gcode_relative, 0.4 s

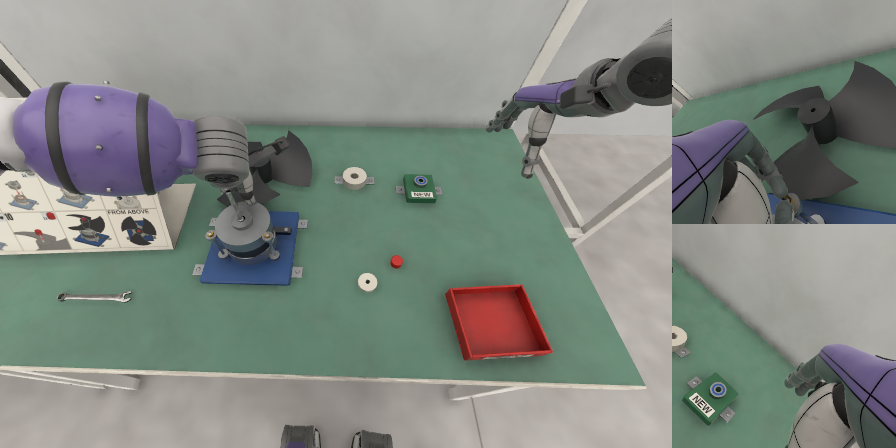R 528 -265 209, 0 0 -100, 97 23 0, 96, tips 15 -12 123, 21 106 124, 4 106 125, -13 107 122. L 476 214 92, 0 -8 -100, -76 -65 6, 0, tips 18 -35 107, 19 -55 108, 6 -45 63, -10 -42 56. Base. Head 4 55. Camera 115 5 537, 57 4 -82, 8 -100 0

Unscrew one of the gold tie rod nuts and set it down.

T2 G91 G1 X-1.9 Y-1.1 Z0.1 A-0.3 B-0.2 C38.8 S0.0
